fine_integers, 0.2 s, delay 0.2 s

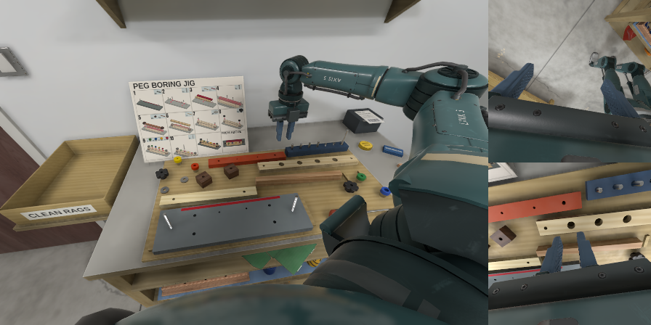R 449 -469 144, -1 0 -100, -38 -93 0, 24. L 271 514 289, 0 0 -100, 0 -100 0, 110. Base. Head -36 42. Camera 97 -49 501, 60 -44 -67, -59 -81 0
44875,-46899,14394,30814,-6044,-181,2446,27096,51371,28877,31411,2,4,11000,0,0,0,-6261,7315

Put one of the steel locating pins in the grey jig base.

45987,-54431,10562,30450,-7290,-129,2446,27106,51360,28880,31416,2,-1,11000,-17,-12,-1,-6253,7312
